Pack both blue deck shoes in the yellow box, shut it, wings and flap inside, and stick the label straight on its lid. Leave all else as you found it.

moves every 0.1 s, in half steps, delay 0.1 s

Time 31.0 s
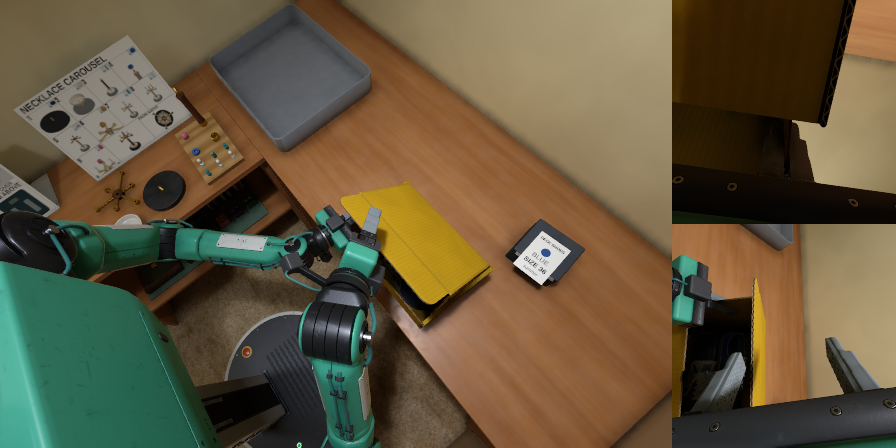C567 R495635296522557579539420546080e477681199 L491690332580516557442498581002e355682313

R565492476488554480500e523484519
R550500477495554478500
R538506477497550479500
R530520486497538485500
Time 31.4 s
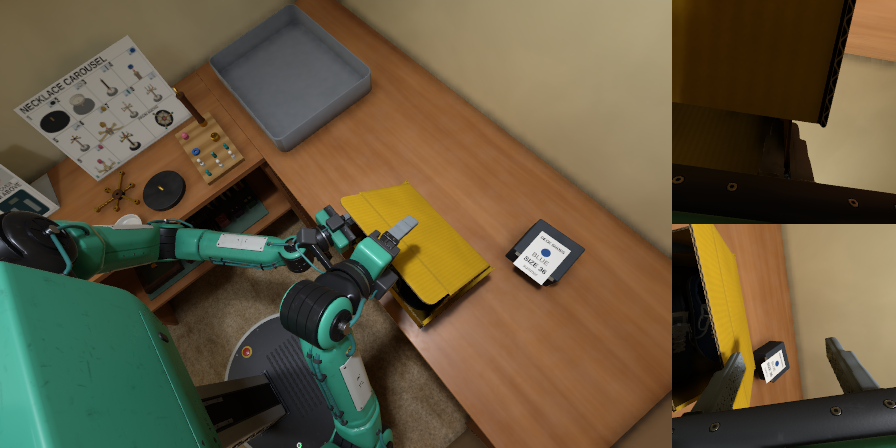C567 R508634290558557559544418536080e483677204 L491690332580516557442498581002e355683313

R527538502495518496500e499506489
R513548503492506506500e496506486
R492546491491502511500
R480548483488500514500
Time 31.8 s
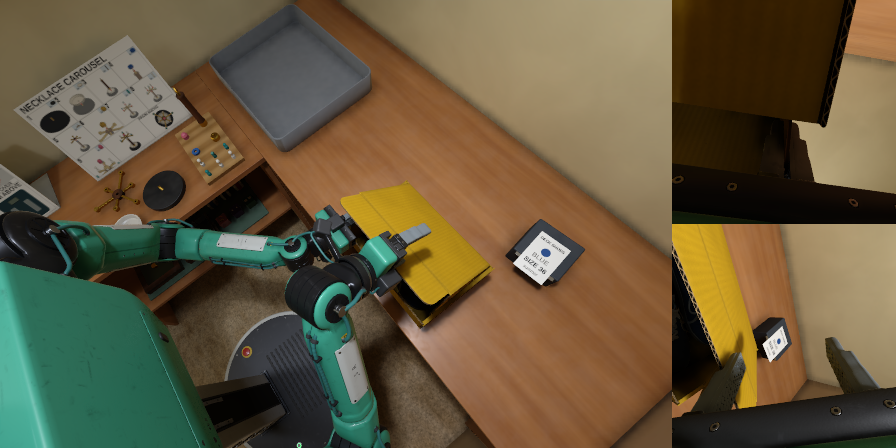C567 R512642290565559548548419534080e482679203 L491690332580516557442498581002e355683313

R480552486487498515500
R489556491487500515500e485510490
R497560497489500517500e489508491
R507558504489500517500
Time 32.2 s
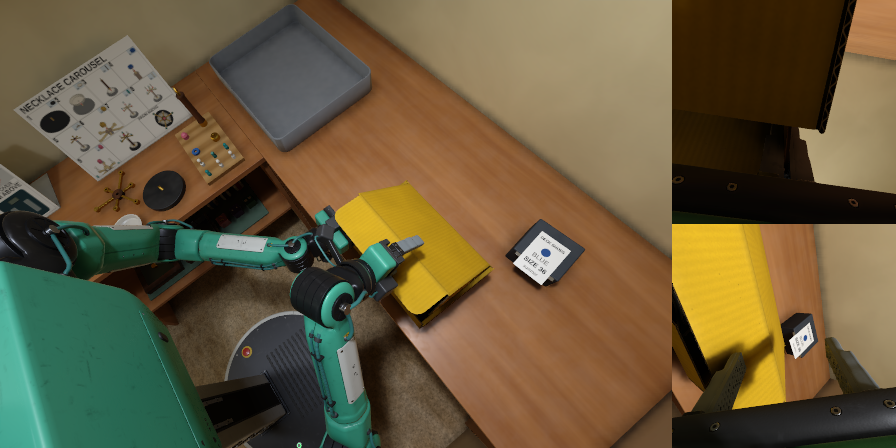C567 R509653288558569543556428540079e477681200 L491691332581514557442498582002e355683313

R514554509487500515500
R517546511488500514500
R520540514491498514500
R517528511492498509500
